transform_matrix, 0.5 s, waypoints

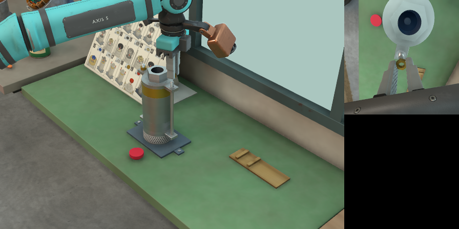R 835 -241 1061, 0 -1 -100, 88 48 0, 16. Camera 85 -1229 1779, 50 66 -57, 80 -60 0
matrix: -0.476 0.879 0.001 0.835 0.879 0.476 -0.006 -0.241 -0.006 -0.002 -1.000 1.061; gripper: 0.016

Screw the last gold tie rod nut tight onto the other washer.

matrix: -0.482 0.876 -0.001 0.834 0.876 0.482 -0.005 -0.239 -0.004 -0.003 -1.000 1.052; gripper: 0.010
